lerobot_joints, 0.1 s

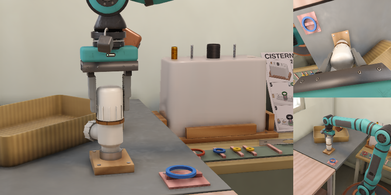R joints 9 -10 113 0 77 80, 540 -77 130, 0 0 -100, 100 2 0, 56. Camera 662 829 326, -21 -96 -19, -98 21 0
{"j1.pos": 9.1, "j2.pos": -10.1, "j3.pos": 113.3, "j4.pos": 0.0, "j5.pos": 76.7, "j6.pos": 79.6, "grip.pos": 51}

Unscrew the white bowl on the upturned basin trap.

{"j1.pos": 9.1, "j2.pos": -10.1, "j3.pos": 113.2, "j4.pos": 0.0, "j5.pos": 76.8, "j6.pos": 43.6, "grip.pos": 48}
